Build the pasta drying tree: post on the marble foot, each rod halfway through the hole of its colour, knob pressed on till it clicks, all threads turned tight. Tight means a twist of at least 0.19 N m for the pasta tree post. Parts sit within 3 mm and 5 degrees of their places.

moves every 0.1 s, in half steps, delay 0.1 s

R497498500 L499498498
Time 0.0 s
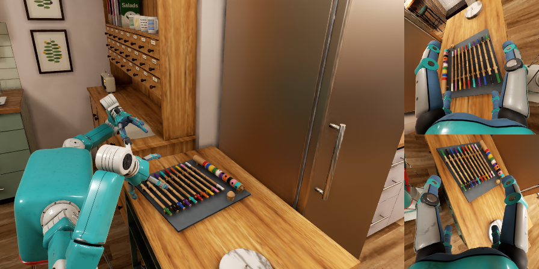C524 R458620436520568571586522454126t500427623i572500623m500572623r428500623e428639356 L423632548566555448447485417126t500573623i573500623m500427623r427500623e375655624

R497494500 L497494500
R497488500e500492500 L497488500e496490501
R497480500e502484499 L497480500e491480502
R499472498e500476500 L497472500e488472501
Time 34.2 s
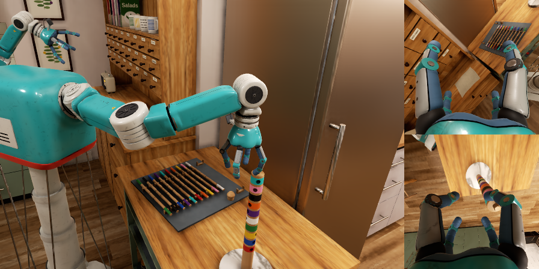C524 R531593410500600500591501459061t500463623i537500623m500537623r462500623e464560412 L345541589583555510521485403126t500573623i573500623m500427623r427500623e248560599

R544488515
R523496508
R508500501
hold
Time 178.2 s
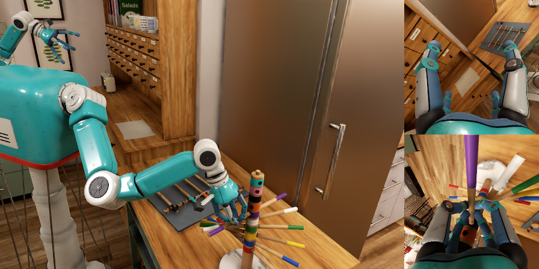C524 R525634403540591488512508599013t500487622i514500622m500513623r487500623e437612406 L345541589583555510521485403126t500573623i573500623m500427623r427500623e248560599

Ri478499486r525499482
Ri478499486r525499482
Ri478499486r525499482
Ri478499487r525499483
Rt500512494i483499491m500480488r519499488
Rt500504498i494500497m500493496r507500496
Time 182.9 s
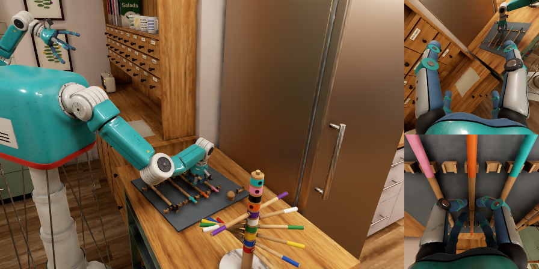C524 R495686528483597520402481511027t500480623i520500623m500520623r480500623e462627459 L345541589583555510521485403126t500573623i573500623m500427623r427500623e248560599

hold
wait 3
R499504498
R499512498
R500522500
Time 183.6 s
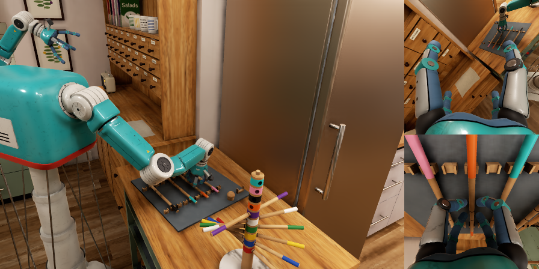C524 R495687528484597520402481511027t500480623i520500623m500520623r480500623e462627458 L345541589583555510521485403126t500573623i573500623m500427623r427500623e248560599

R498524501499498498500
R497522500
R497516500
hold
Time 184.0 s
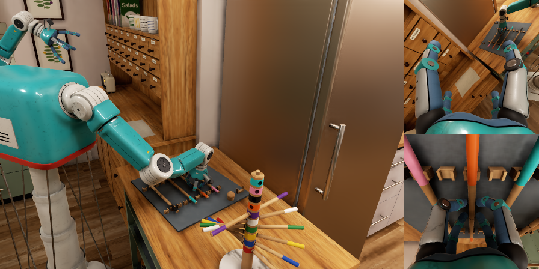C524 R494693528484597519402482510027t500480623i520500623m500520623r480500623e461628460 L345541589583555510521485403126t500573623i573500623m500427623r427500623e248560599

hold
hold
R502498499
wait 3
Rt500505500i495500500m500495500r505500500
hold
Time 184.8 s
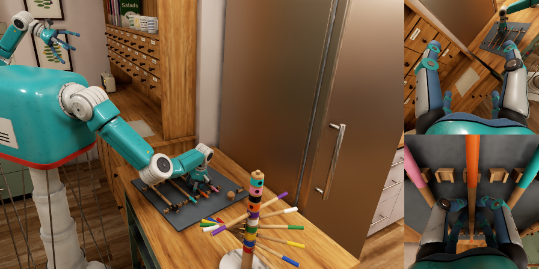C524 R495693528484597519402482510027t500480623i520500623m500520623r480500623e461628460 L345541589583555510521485403126t500573623i573500623m500427623r427500623e248560599

Rt500505500i494500500m500495500r505500500
Rt500505500i494500500m500495500r505500500
Rt500500499i499500500m500495500r505500500
Rt500502499i497500498m500498499r502500499
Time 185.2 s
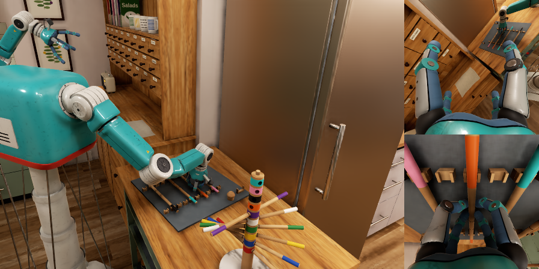C524 R495693528484597519402482510018t500485624i516500624m500516623r485500623e461628460 L345541589583555510521485403126t500573623i573500623m500427623r427500623e248560599

Rt500508496i487500493m500489494r510500494
Rt500515492i477500487m500481488r519500488
Rt500519489i473500483m500476484r525500484
Rr523500485
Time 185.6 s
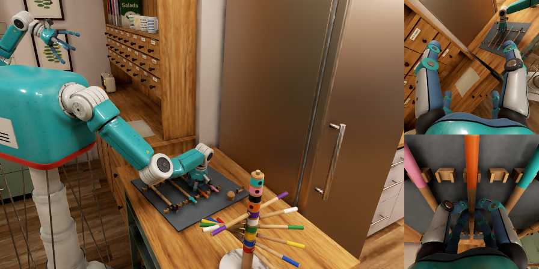C524 R495693528484597519402482510014t500486623i514500623m500513622r487500622e461628460 L345541589583555510521485403126t500573623i573500623m500427623r427500623e248560599

Rt500517490
Rr523500485
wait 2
R499490498
R499480498
R501464494
